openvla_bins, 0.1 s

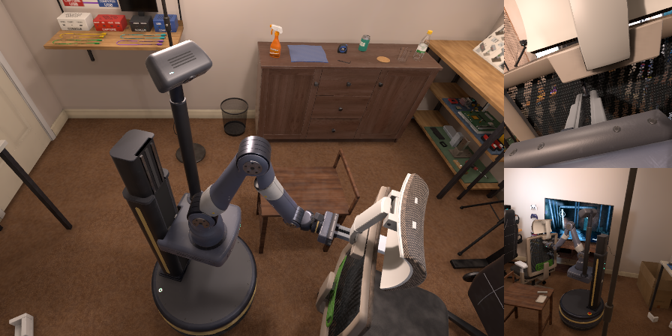R 361 240 954, 91 27 -31, -40 67 -62, 11. Base. Camera 1783, 4 -67 -74

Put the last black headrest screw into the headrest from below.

128 127 127 128 130 131 0 128 128 128
